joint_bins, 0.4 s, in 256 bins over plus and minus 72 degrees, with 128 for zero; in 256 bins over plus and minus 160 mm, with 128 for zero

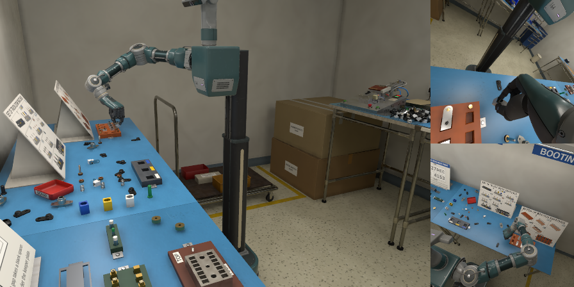R joints 98 52 -123 84 -48 84 54, 457 -256 987, 0 1 -100, -82 58 0, 3, tips 15 35 124, 15 61 125, 7 45 63, -10 42 56, -22 41 51. Torso joints 796. Base. Camera 652 1424 1389, -39 -87 -30, -91 40 1

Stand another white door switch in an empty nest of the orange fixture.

124 141 129 106 141 119 143 0 128 128 128 128 128 128 128 128 128 128 128 128 128 128 128 128 128 128 128
